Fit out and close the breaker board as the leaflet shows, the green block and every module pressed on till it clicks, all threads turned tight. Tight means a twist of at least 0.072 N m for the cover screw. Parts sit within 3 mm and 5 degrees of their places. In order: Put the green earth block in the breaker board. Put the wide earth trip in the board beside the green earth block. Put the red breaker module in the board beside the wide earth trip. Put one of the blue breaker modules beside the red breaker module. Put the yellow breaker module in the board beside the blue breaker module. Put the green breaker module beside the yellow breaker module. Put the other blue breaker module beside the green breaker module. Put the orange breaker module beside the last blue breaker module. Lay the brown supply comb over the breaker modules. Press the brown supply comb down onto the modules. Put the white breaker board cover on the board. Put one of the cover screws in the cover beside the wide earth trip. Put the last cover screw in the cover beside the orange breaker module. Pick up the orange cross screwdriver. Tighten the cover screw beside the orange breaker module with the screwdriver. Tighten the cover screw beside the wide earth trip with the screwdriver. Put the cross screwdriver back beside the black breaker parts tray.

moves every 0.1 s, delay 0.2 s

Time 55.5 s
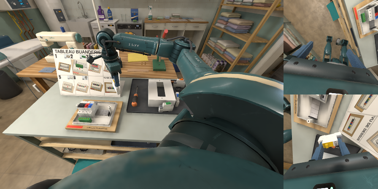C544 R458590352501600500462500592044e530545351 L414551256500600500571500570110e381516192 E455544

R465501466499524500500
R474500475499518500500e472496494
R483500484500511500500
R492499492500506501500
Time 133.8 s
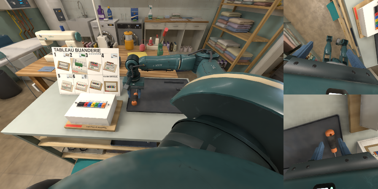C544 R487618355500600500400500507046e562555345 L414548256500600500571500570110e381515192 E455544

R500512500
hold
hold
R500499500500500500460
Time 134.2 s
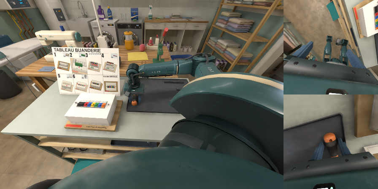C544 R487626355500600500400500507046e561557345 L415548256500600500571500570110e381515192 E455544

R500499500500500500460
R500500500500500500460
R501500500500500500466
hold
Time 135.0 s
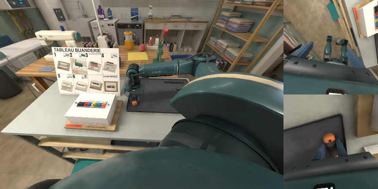C544 R487624355500600500400500507033e561557345 L414548256500600500571500570110e381515192 E455544

R500481500
R499487500
R499493500
hold
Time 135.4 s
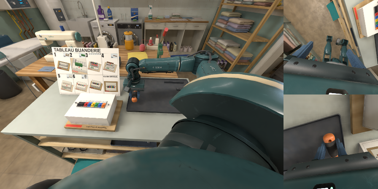C544 R487616355500600500400500507033e562555345 L414548256500600500571500570110e381515192 E455544

hold
hold
R500499500e500495500 L500498500e500497500
R500494500e500490500 L500494500e500492500
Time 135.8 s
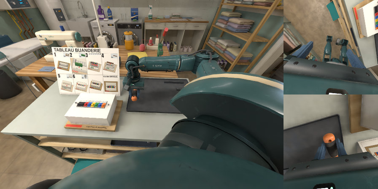C544 R487615355500600500400500507033e562555345 L414548256500600500571500570110e381515192 E455544

R500486500e500485500 L500487500e500486500
R500480500e500482500 L500481500e500481501
R500475500e500478500 L500475500e500477501
R500472500e500476500 L500472500e501476501
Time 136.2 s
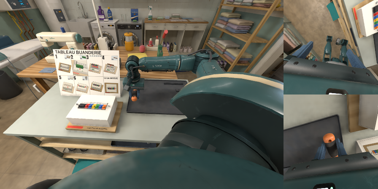C544 R487615355500600500400500507033e562554345 L414548256500600500571500570110e381515192 E455544

R501475500e500478500 L500475500e501478501
R501480500e500480500 L500481500e500480500
R500480500e500479500 L500480500e500479500
R499479500e499479500 L500479499e500479500
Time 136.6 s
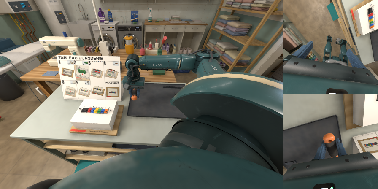C544 R487614355500600500400500507033e562554345 L415547256500600500572500570110e381515192 E455544

R500480500e499479500 L500480499e500479500
R500478500e500478500 L500479500e500478500
R500477500e500478500 L500478500e500478501
R500478500e500478500 L500478500e500478501
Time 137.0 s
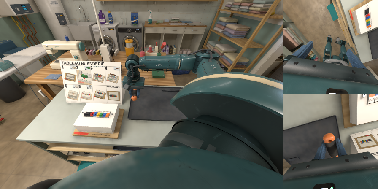C544 R487614355500600500400500507033e562554345 L415547256500600500571500570110e381515192 E455544

R500481500e500478500 L500481500e500479500
R500486500e499480500 L500486500e499481499
R500492500 L500492500
L500498500
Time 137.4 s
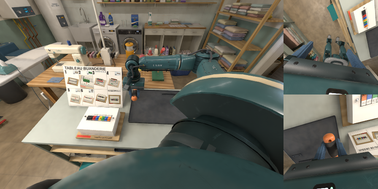C544 R487616355500600500400500507033e562554345 L415549256500600500571500570110e381515192 E455544

hold
hold
hold
R500499500500501500500 L500500500499500500486
R498497498500507500500 L501503501498498497500
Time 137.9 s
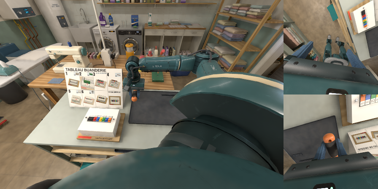C544 R487616355500600500400500507033e562554345 L415549256500600500571500570110e381516192 E455544

R496494495500516500500 L501506501497495493472
R493491492500526500500 L501507501497494492500
R491489489500533500500 L501507501497494492474
R490488488500537500500 L502507502496494491500
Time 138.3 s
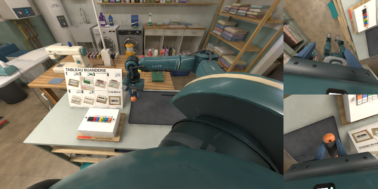C544 R486614354500600500403500524033e561554345 L415551256507600497568498573086e380517192 E455544

R490488489500539500500 L502507502496494491477
R490488489499539500500 L502507502497494492500
R490487488499539499500 L502507502497494492484
R490487488500539499500 L503508503496494491500
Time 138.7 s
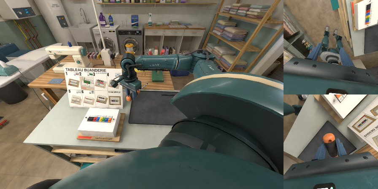C544 R482610349500600500430500571033e557555346 L416554257520598493561494579052e379521193 E455544

R490488488500539500500e489497503 L503509504494492489500
R490488488500539500500e490497503 L506515507490488484500
R490488489501538501500e490496503 L510520510487483479500
R489488490503538504500e492498502 L513523515483480476500e497519514
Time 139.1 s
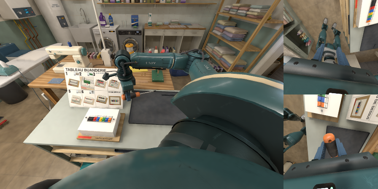C544 R477604344500600500481500598033e552554348 L417558258535593488550492586040e378525195 E455544

R489488491506537506500 L515522519480478476500e497522516
R490488491508537507500 L519522524478478476500e498526520
R490488491509537507500 L522523527477479476500e500528524
R490488492509538507500 L524524531476480477500e502530525
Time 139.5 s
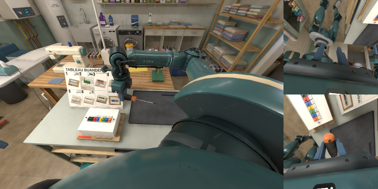C544 R473599339495600508536494593033e549554349 L423567265569570482521505598040e377535202 E455544

R490487492508538507500 L526524535475480478500e505532528
R490488492508537508500 L529526538473481479500e508532529
R491488491508537507500e473487504 L531527540472482480500
R492487491508537507500e471469503 L531528542472484480500
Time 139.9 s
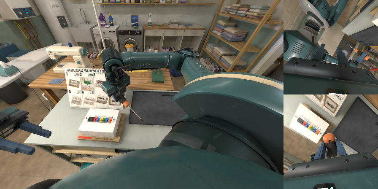C544 R468594336493597525581491558033e540554350 L434578280593535486499539592040e379549215 E455544

R492487491508535507500 L531528542473485481500
R494491493506529506500e476469498 L530529539475486483500
R496493496504521504500e482470497 L527526534478488485500
R499495498502511502500e492483498 L520519525484491489500
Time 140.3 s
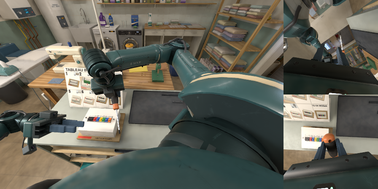C544 R465589332499592539600497509033e528541350 L447589297600504501497574567040e387564228 E455544

L513512516489494493500
L506506508
R500500500500500500500 L501502503499499499500
hold
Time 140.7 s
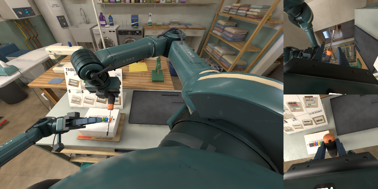C544 R464587331502591542600500495033e526537350 L455597307599490512503587548040e392572232 E455544

hold
hold
hold
L507498501500500500496
L515497502500500500490
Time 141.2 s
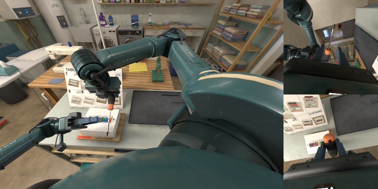C544 R464587331503591542600499495033e526537350 L455597307599490513503587549040e393572232 E455544

L521496503
L523496503500500500496
L521496503
L517497502501499500474
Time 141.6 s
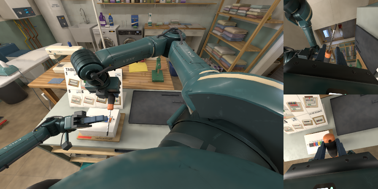C544 R464587331503591542600499495033e526537350 L463595308599490513503587549026e394573233 E455544

L510498501
L503499500500500500500
hold
hold
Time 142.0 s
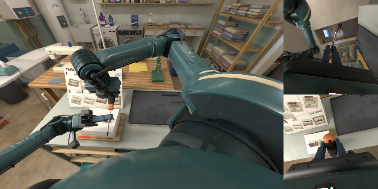C544 R464587331502591542600500495033e526537350 L467595309599490513502587549006e394573234 E455544

hold
R500501500500500500514
R500501500500500500513
hold
hold
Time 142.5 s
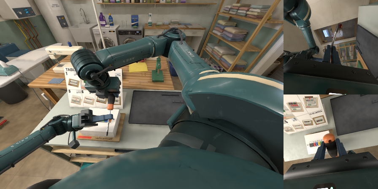C544 R464587331502590543600500495043e526537350 L467594309599490513503587549005e394573234 E455544

R500500500499500500500
R500500499493500501500e507498500
R500501498485500501500e517493501
R500501497477500501500
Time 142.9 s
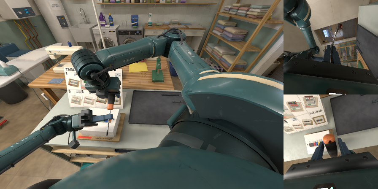C544 R464587331502592539600500495046e527537350 L467595309599490513503587549005e395573234 E455544

R499501496470500502500
R499501496467500502500
R500500496467500502500
R500500496467500502500
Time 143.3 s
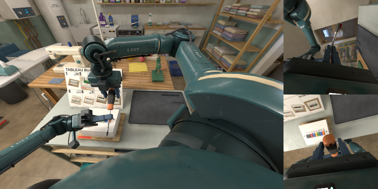C544 R464588330501600499600499495046e536539350 L467595309599490513502587549005e394573234 E455544

R499499496467500502500
R499499495467501502500
R499498495467501502500
R500497495467500502500
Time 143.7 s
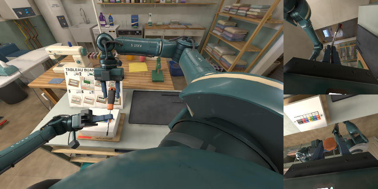C544 R464588327498587451600499495046e540546350 L467594309599490513502587549005e394573234 E455544

R500497496468500502500
R500497497474500502500
R499498498482500501500
R500499498490500500500
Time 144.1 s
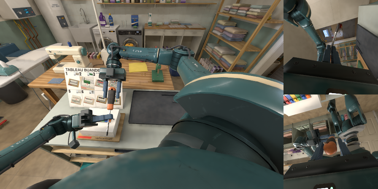C544 R464586326496557418600500495046e539554350 L467595309599490513502587549005e394573234 E455544

hold
hold
R500500500
hold
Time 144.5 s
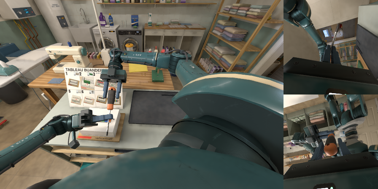C544 R464586325496549413600500495046e538556350 L467594309599490513503587549005e394573234 E455544

R500500501500499500496
R501500503499498500500
R501500503499499499460
R501501502500500499460
R500500500500500500466
R500500500
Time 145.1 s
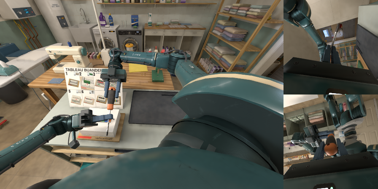C544 R464586326497548412600499496034e537556350 L467595309599490513503587549005e394573234 E455544

L500500500500500500525
hold
hold
hold
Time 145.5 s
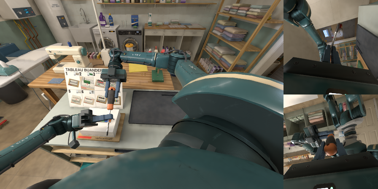C544 R464586326497548412600499496033e537556350 L467595309599490513502587549013e394573234 E455544

hold
hold
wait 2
L492501498
L483502497
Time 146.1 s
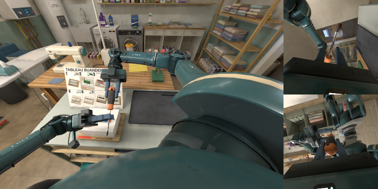C544 R464586326497548412600499496033e537556350 L467595309599490513503587549030e394573234 E455544

L472502496
L466502494500500500504
L470500494501500500500
L479497493502501501515
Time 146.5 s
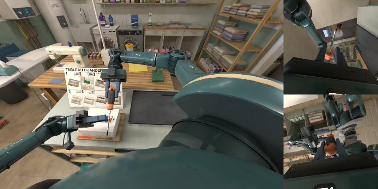C544 R464586326497548412600499496033e537556350 L458595308599490514502587549031e392572231 E455544

L487495493505503503500
R501500500501499500500 L492494494508504505521
R501501501504494503500 L494494494509504506500e496488502
R500502501507488507500 L495493493508504506521
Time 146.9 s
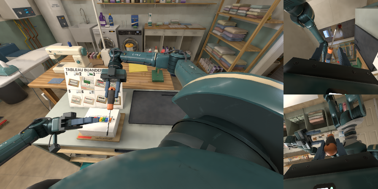C544 R464586326497548413600499496033e537556350 L450594305599492510501584554053e390570229 E455544

R499503501513479512500 L495492493508504506500
R499505502518472516500 L496492493509504506522
R499505503520469518500 L496492493509504505500
R499505505520468518500 L496492492508504505522
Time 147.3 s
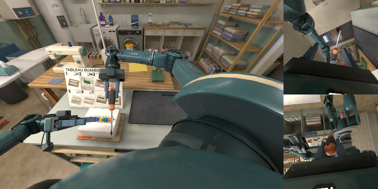C544 R464588327510561422597511521033e531554350 L448591302600500504497577564083e388565229 E455544

R498505505521468519500e494481501 L496491492508504506500
R497505506521468519500e499476502 L496491491509504507500
R496504506521468519500 L495489488512506508500e493484495
R495503506520468518500 L492486484516509511500
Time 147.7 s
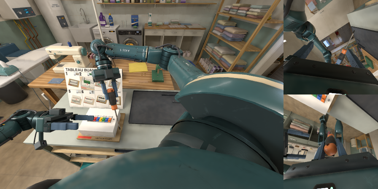C544 R463590330520588457566521573033e528546350 L446587298599510498495566575110e386560227 E455544

R494501506520467518500 L488479479521513516500
R494503505519467518500 L485478474525516519500
R493501503513465514500 L483476471527518521500
R494501502507462508500 L482477470526519522500e493461481
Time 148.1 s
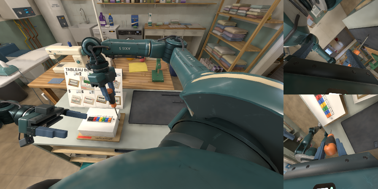C544 R461591332509599489524509597033e531543351 L442580291595529489497544590110e382548222 E455544

R494501500503459503500 L480478471524520523500
R494501500501457501500 L479477472523521523500
R495501500500457500500 L478477472521522524500
R495502500500457500500 L477476472520522525500
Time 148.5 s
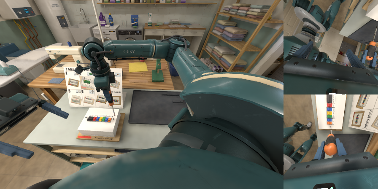C544 R458591333500600501459499591033e531544351 L433569276571568483519505598110e379533212 E455544

R496502499500457500500 L476475472519522525500
R496501499500457500500 L476473473517522526500e503472472
R497502500500458500500 L477472474514521527500e505473474
R497504500500461500500 L479473476512519527500e506477475
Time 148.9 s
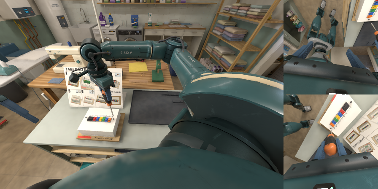C544 R456592332500600500417500555033e529545351 L424560266540591488547491588110e380521200 E455544

R497508500500475500500 L483479481509515522500
R497511500500489500500 L488485487506510515500
R498508500 L494492494
R499503500 L498497498500501502500
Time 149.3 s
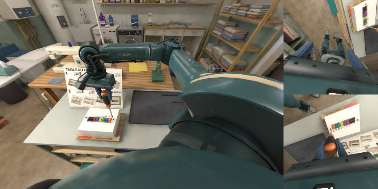C544 R455595332500600500401500512033e528546351 L415550257504600499570498572110e382514192 E455544

R500500500 L500500500
hold
hold
hold
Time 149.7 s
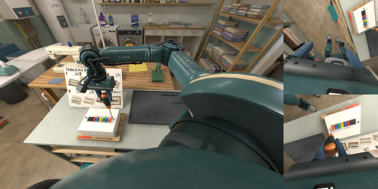C544 R455597332500600500401500511033e528547350 L414549256500600500571500570110e382514191 E455544

R500499500500493500500
R500499500500484501500
R501500501500474501500
R502500501501464500500
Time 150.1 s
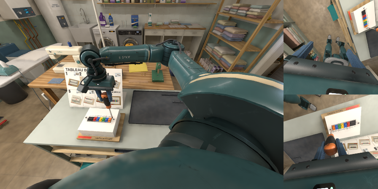C544 R455596332500600500400500495033e528547350 L414549256500600500571500570110e382514191 E455544

R502500501501457500500
R501500500500454500500
R501500500500453500500e500497500
R502500501501453500500
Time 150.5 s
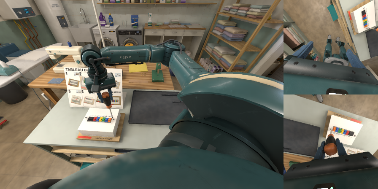C544 R455597333500600500423500436033e529547350 L414549256500600500571500570110e382514191 E455544

R502499501501455500500
R501499501500459500500
R501500500500469500500
R501500500500480500500
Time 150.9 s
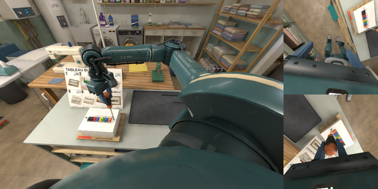C544 R456596333500600500471500404033e529546351 L414549256500600500571500570110e382514191 E455544

R500500500500489500500
hold
hold
hold
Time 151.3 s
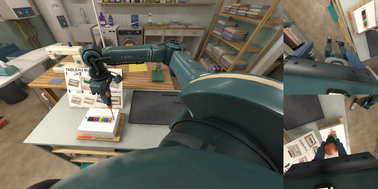C544 R456597333500600500490500401033e530547351 L414549256500600500571500570110e382514191 E455544

R497503501
R494507503
R495510502
R498509501
R501510500
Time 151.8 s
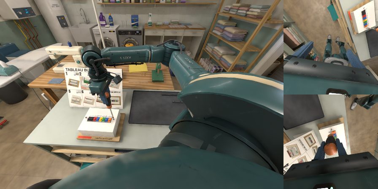C544 R454598334500600500490500401033e528548351 L414549256500600500571500570110e382514191 E455544

hold
hold
R501506501
R502502501
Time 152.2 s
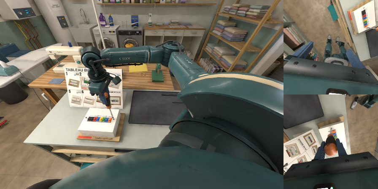C544 R454598334499600500490500401033e528548351 L414549256500600500571500570110e382514192 E455544

R502498501
R502495500
hold
hold
